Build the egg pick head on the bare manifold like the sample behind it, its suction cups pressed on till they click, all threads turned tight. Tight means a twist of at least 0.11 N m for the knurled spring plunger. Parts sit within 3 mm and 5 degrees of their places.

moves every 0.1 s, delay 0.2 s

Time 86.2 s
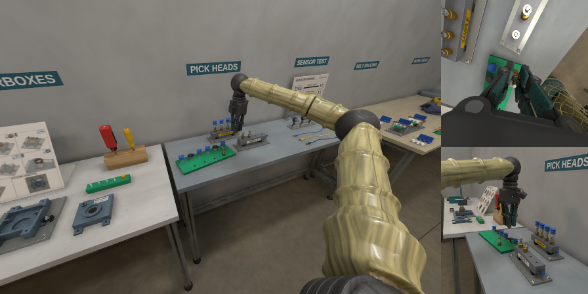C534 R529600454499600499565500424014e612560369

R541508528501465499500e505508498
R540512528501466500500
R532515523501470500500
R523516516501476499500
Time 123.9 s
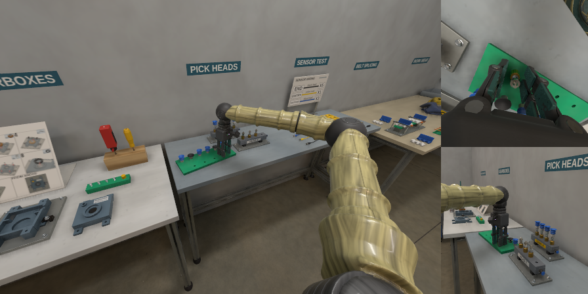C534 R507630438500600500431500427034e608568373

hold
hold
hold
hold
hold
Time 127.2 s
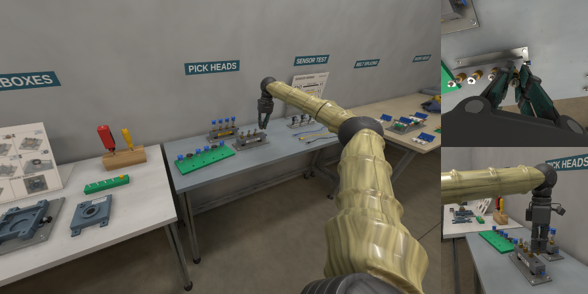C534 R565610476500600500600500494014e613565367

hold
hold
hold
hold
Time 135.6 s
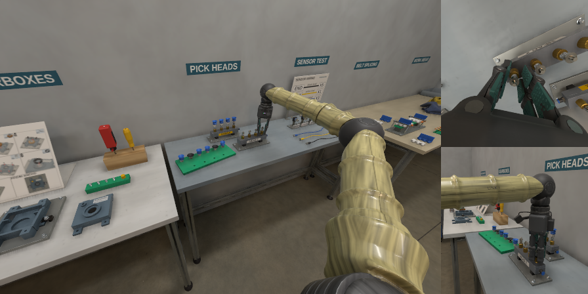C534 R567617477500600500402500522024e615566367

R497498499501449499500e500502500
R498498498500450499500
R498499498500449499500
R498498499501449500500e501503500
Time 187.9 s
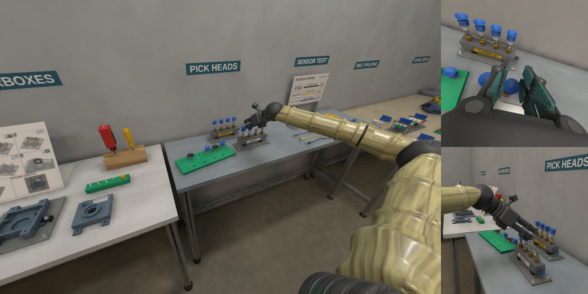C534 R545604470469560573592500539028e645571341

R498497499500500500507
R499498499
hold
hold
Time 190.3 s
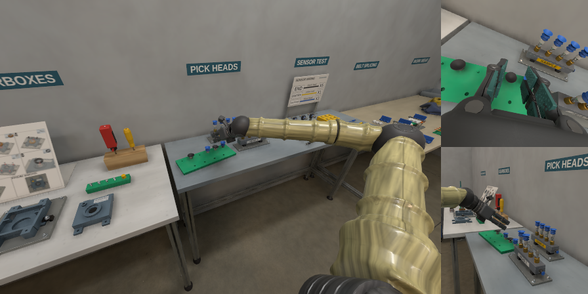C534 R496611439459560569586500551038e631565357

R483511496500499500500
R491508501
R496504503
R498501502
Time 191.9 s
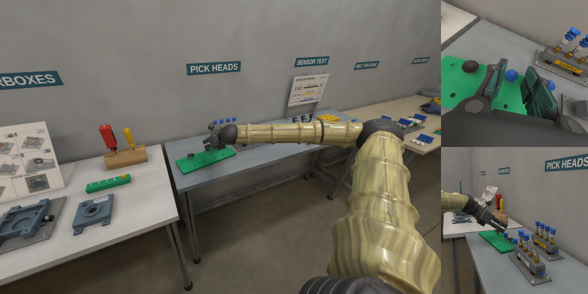C534 R488617438458560568585500552038e624564362

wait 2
R496503503
R493507508
R491512512
R491513514
R492512513
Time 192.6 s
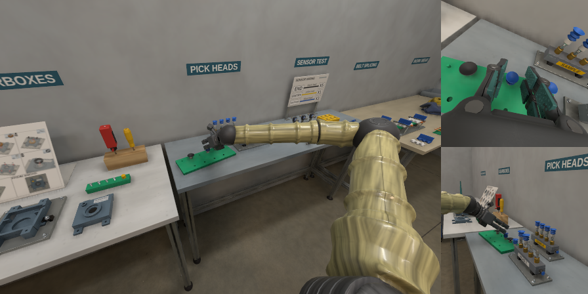C534 R486620442458560568585500552038e621564364

R493509509
R495505505
R498502502
R499501501
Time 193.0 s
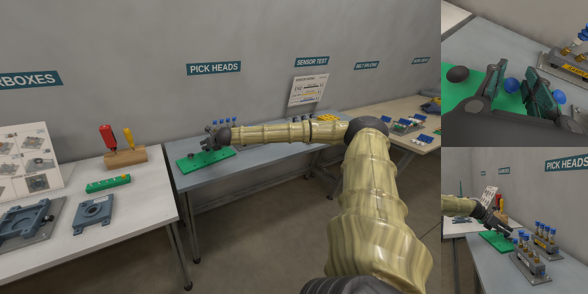C534 R483624446458560568585500552038e617564367

hold
R500500500500500500462
R500499499
hold
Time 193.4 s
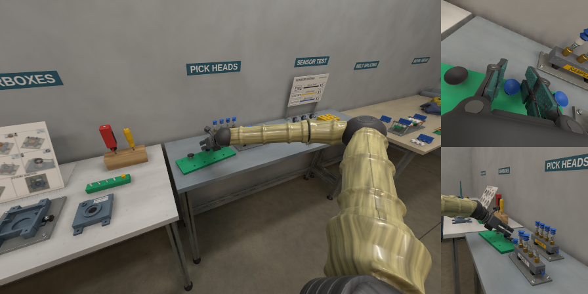C534 R482625447458560568585500552037e616564367

hold
hold
hold
R500487500e501500499
R501474500
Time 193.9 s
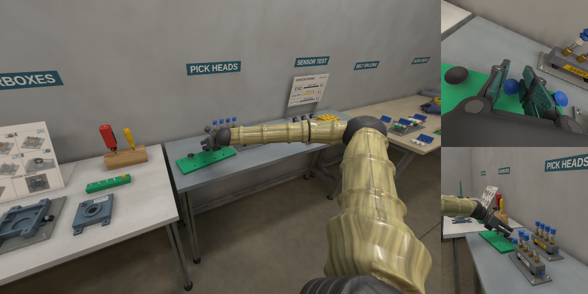C534 R483625446458560568585500552028e617564367

R508463503500501500500
R517458507500502500500
R528462511500502500500
R537469514500502500500e523502483
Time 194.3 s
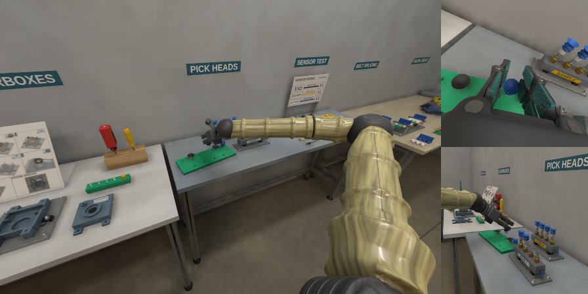C534 R485613448459560569586500551028e619562365

R542475516500503500500
R544480517500503500500
R545483518500503500500
R546485518500503500500
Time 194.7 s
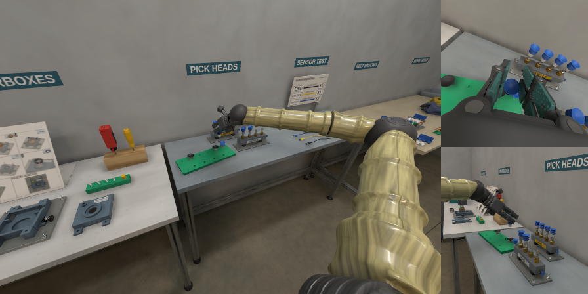C534 R502600454461560570588500548028e628561358

R546487518501503500500
R547489519501503499500
R547491519500503499500
R546492518500503500500e515514486
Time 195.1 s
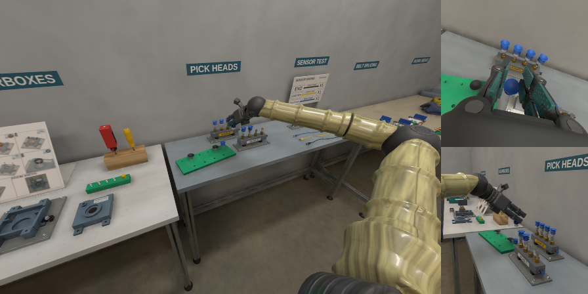C534 R525594463464560572590500544028e640565348

R547495518500503500500
R547498518500503500500
R540500516501502500500
R530503512501502500500
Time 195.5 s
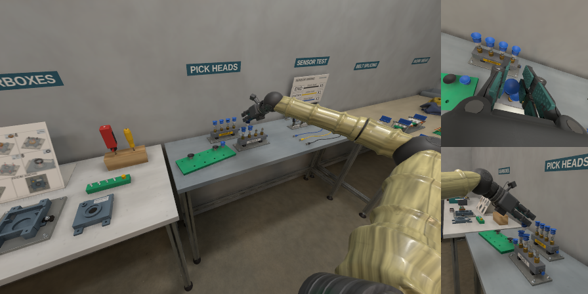C534 R543592470467561572591501541028e645569343

R518506507
R509506503500501499500
R502504500
hold
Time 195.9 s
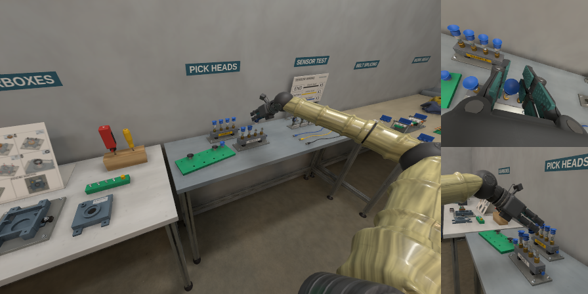C534 R555595474468560573592501539028e647572338

hold
hold
hold
hold
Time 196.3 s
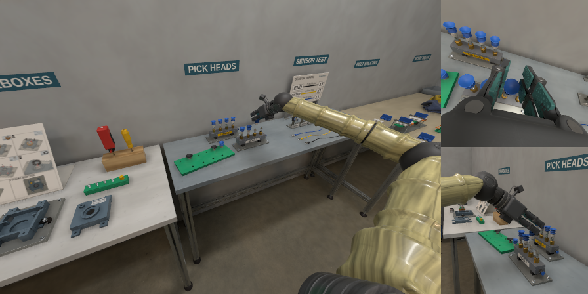C534 R553595474469560573592500539028e645572338

hold
hold
hold
hold
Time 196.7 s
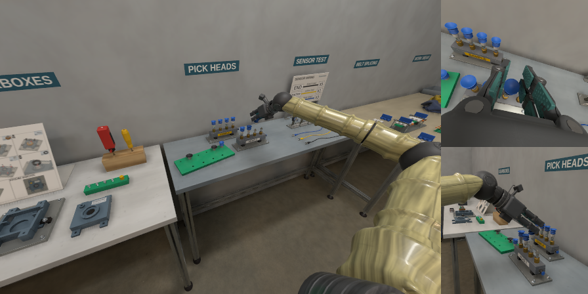C534 R553595473469560574592500539028e645572338

hold
hold
R502502500
R502503501
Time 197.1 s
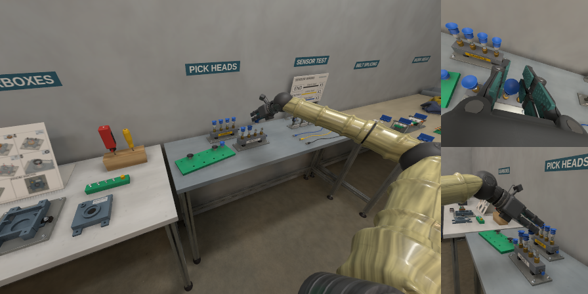C534 R554595474469560573592500539028e647572339

hold
hold
hold
hold
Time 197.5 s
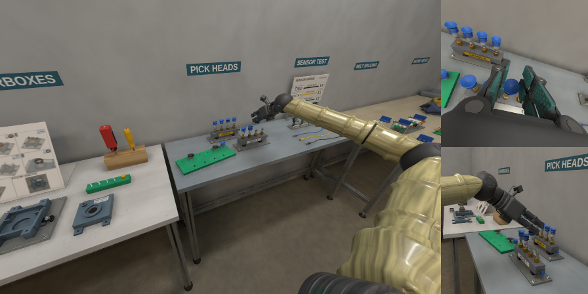C534 R556596475469560573592500539028e648572339

hold
hold
hold
hold
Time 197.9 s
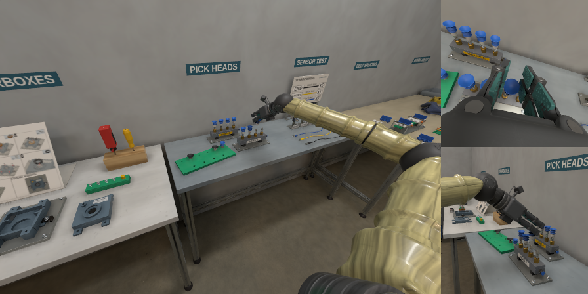C534 R556596475469560573592500539028e647572339

R498499498
R497498497
R496497497
R496497497
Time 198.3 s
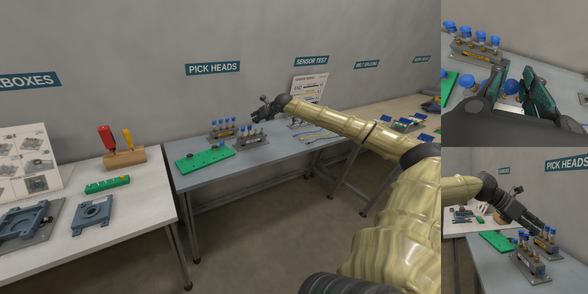C534 R555596474469560573592500539028e646572338

hold
hold
hold
hold
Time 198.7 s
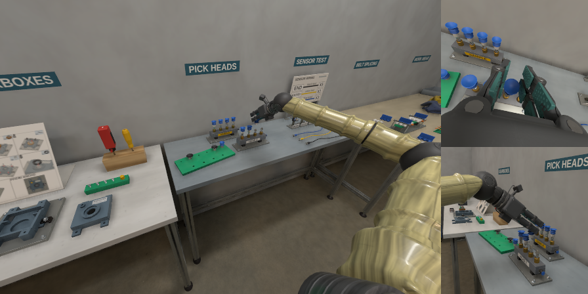C534 R554595473469560573592500539028e646572338

R500504500
R501508501
R501512501
R500514500
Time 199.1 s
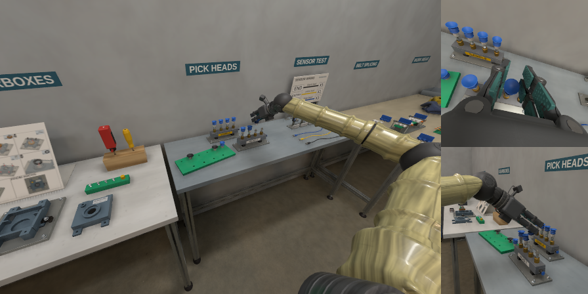C534 R554596474469560573592500539028e647572339

R500513500
R500511500
R500509500
R500506500
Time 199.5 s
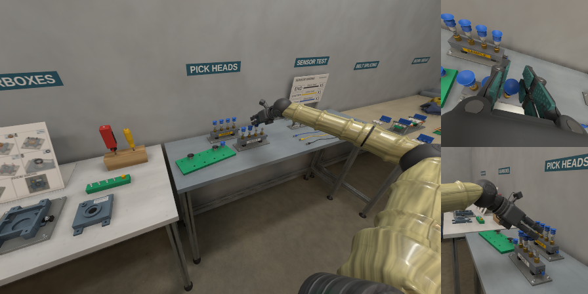C534 R555601475469560574592500539028e648573339

R500503499
hold
hold
R501502500
R501501500
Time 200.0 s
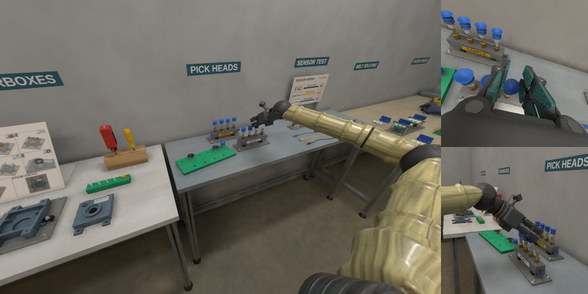C534 R555603475469560574592500539028e649573339

R502500500
R502500501
hold
R499499499
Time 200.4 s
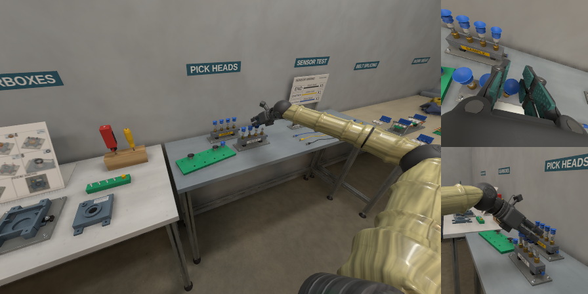C534 R556603475469560573592500539028e648573339

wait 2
R499500499
R499501499
R499502499
hold
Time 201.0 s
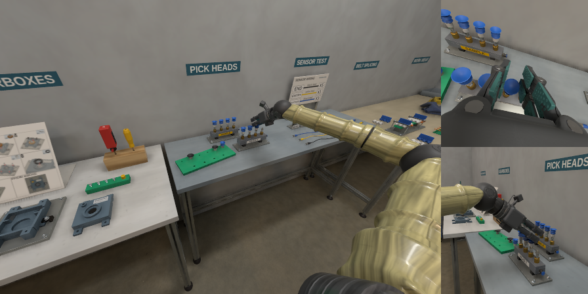C534 R556603475469560573592500539028e648573338

hold
hold
hold
hold
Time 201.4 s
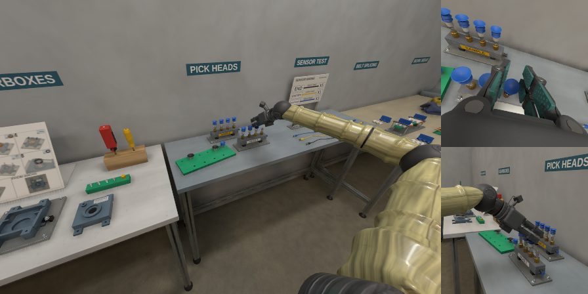C534 R556604475469560574592500539028e648573339

R501499500
R502499501
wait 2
R501503501
R501508501
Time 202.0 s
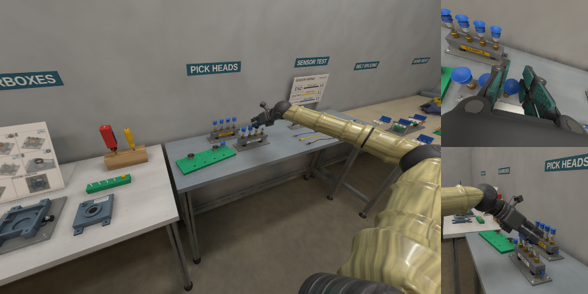C534 R556604475468560573592501539028e649573339

R500512502
R500514502
R501515502
hold
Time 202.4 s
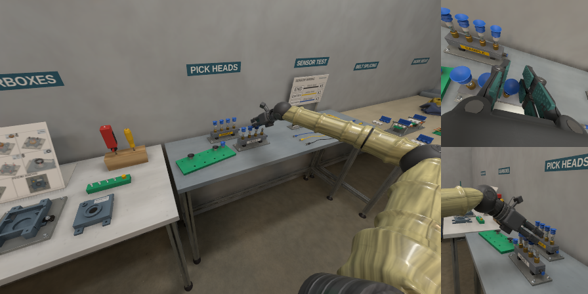C534 R556605476469560574592500539028e649574340

hold
R501508502
R502501501
R502498501
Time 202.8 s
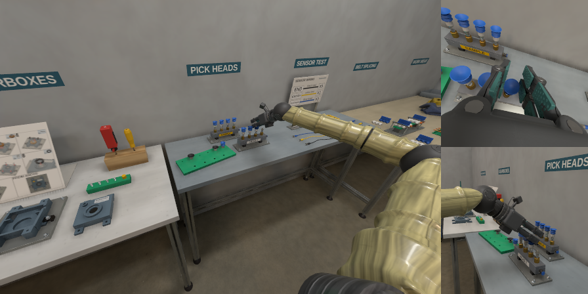C534 R556605476468559574592500539028e649574340

R501496500
R501495500
hold
hold
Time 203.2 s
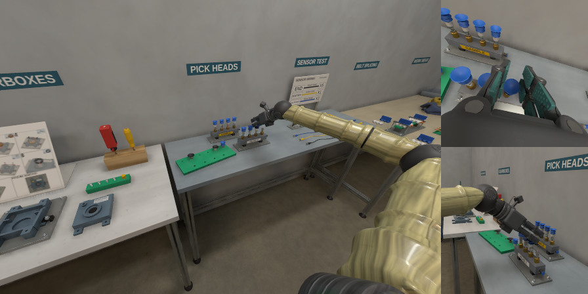C534 R556604475469560573592501539028e649573339

hold
R501494500
R501491500
R501495499
R499503499
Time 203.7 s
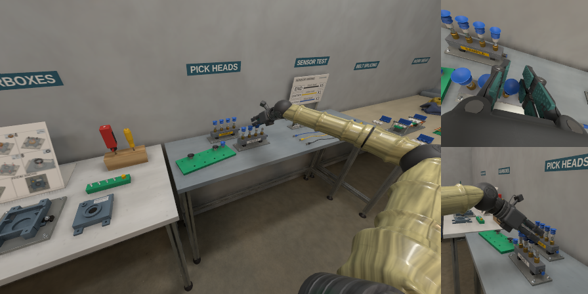C534 R557602475469560573592500539028e648573339

R498505500
R498504499
hold
hold
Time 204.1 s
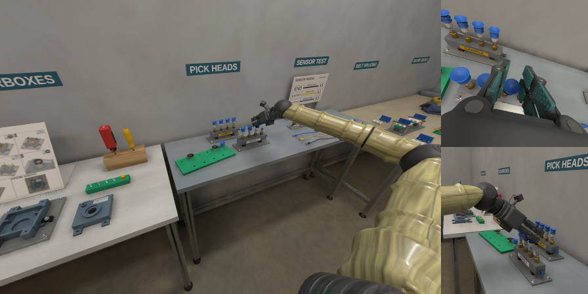C534 R556603475469560574592500539028e648573339

R498510500
R498516501
R497522502
R497527502
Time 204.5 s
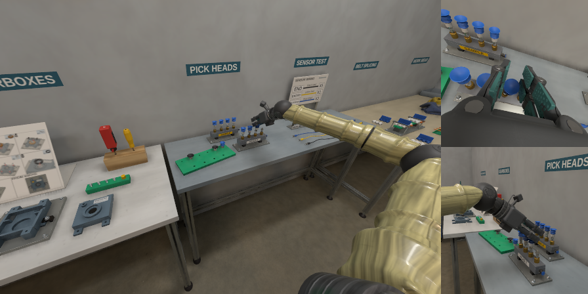C534 R557603476469559574592499539028e648573339

R498528503
hold
hold
hold
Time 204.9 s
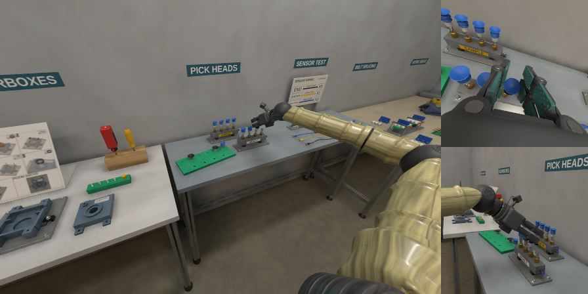C534 R557604476469559575592499539028e649574340

R497513501
R498504501
R498499500
R497496500
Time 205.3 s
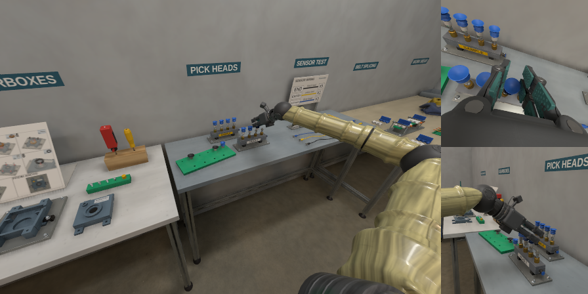C534 R557604476469560574592499539028e649574339

R497495499
hold
R499498498
hold
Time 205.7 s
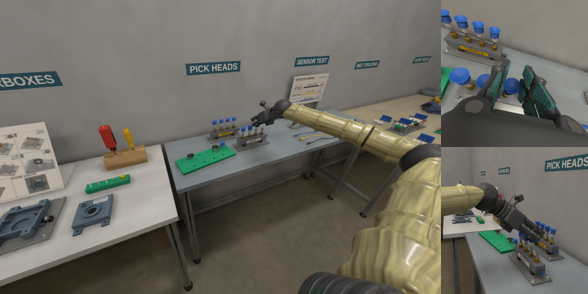C534 R556603475469560573592500539028e647573338

R497499498
hold
R498498499
R498495499
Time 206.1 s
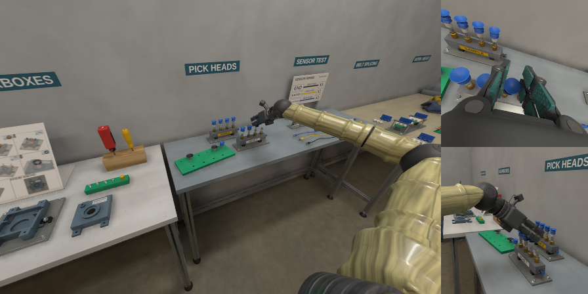C534 R555603474469560573592500539028e646573338

R498493499
R499498499
R499505499
R500507499
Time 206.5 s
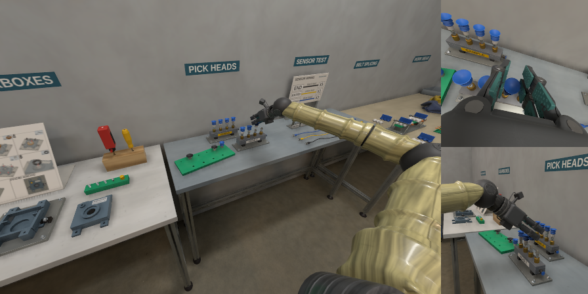C534 R555601474469560573592500539028e646573338

R500506500
hold
hold
hold
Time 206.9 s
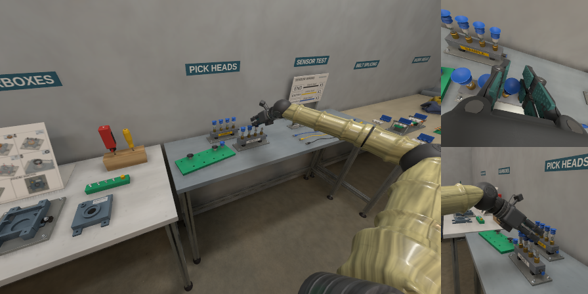C534 R555603475469560573592500539028e647573338

hold
hold
hold
R500501500
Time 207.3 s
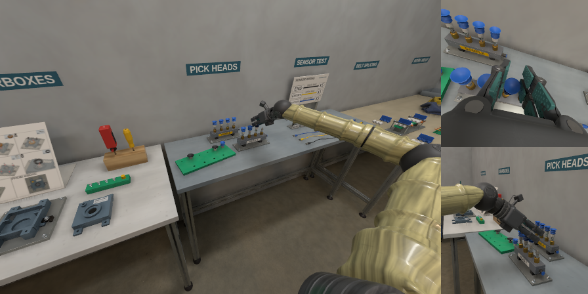C534 R556603475469560573592500539028e648573339

hold
hold
hold
hold
hold
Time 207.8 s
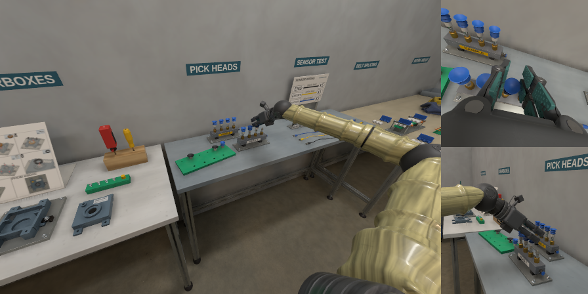C534 R556604475469560573592500539028e648573338

hold
hold
hold
R497499498
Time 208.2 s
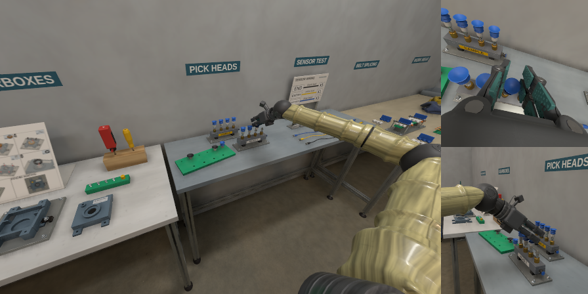C534 R556604475469560573592500539028e647573338

hold
R498499498
hold
hold
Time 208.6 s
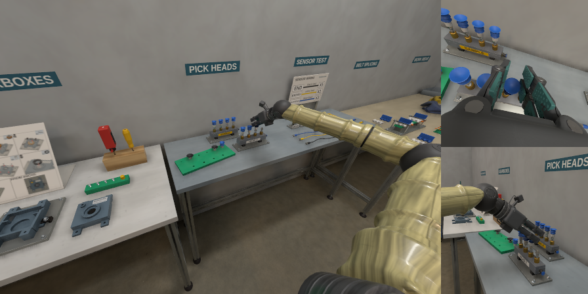C534 R555603474469560573592500539028e647573338

R499499499500500500510
R499498499500500500508
hold
hold
hold
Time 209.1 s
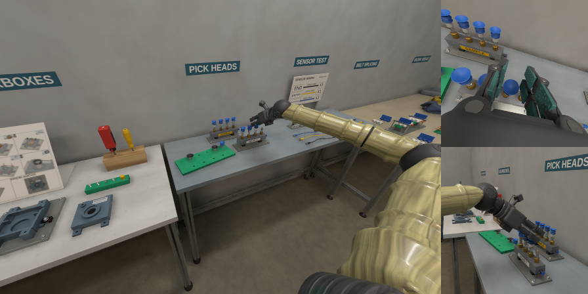C534 R555603474469560573592500539038e647573338

hold
hold
hold
hold
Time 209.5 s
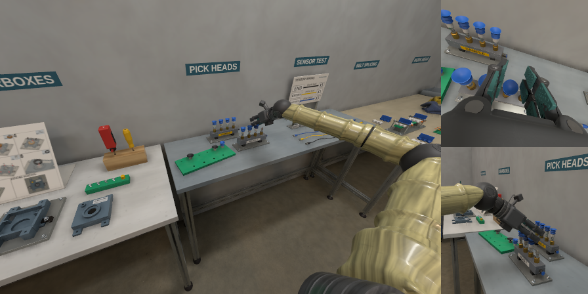C534 R555603475469560573592500539036e647573338

R500501500
R501501500
hold
hold
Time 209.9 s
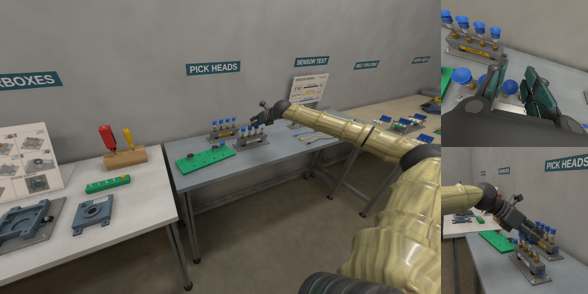C534 R556603475469560573592500539036e648573338

hold
R499489500
R499481499
R500485496
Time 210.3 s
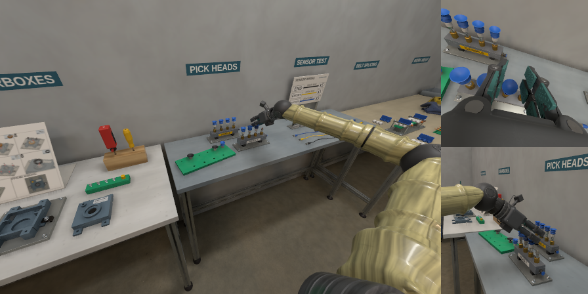C534 R556603475469560573592500539036e648573338

R501494494
R500498495
hold
R499499499
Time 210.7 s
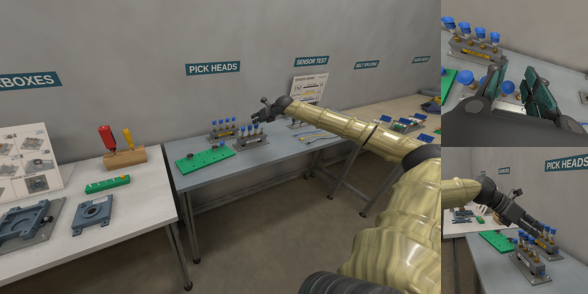C534 R556598473469560573592500539036e648573337

R499499499500500500478
hold
hold
hold
hold
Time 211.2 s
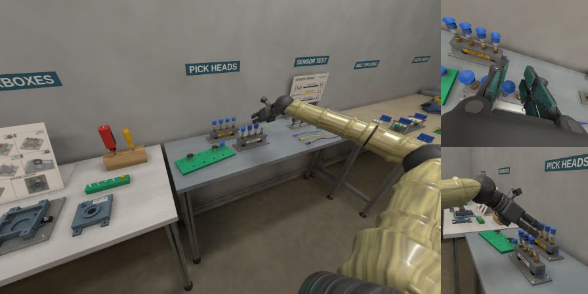C534 R556598473469560573592500539014e648573337

hold
R499508500
R499516501
R499517501
R499516501
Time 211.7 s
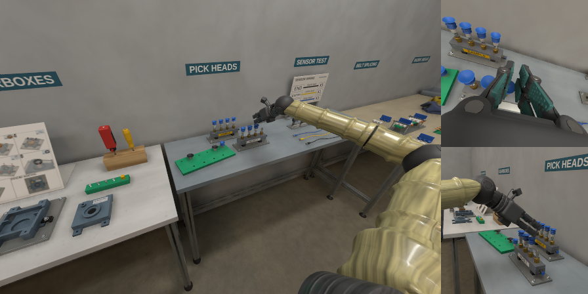C534 R556599473469560573592500539014e648573337

R499517502
R500517502
hold
hold
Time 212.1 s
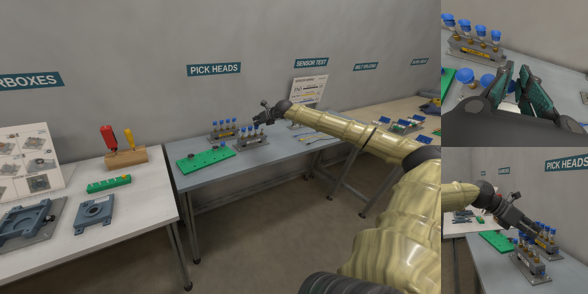C534 R557601475469559575592499539014e650574339

R500505501
R500495500
R500491500
R499490499500500500522
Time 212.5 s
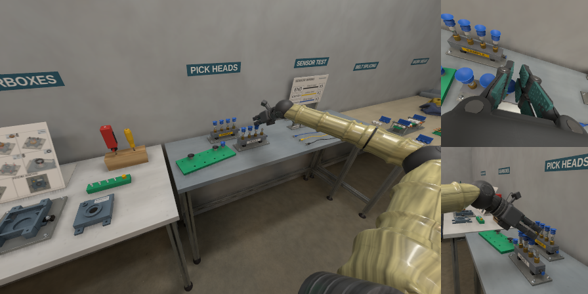C534 R557601475469559574592500539014e650574338

R499493498
hold
hold
hold
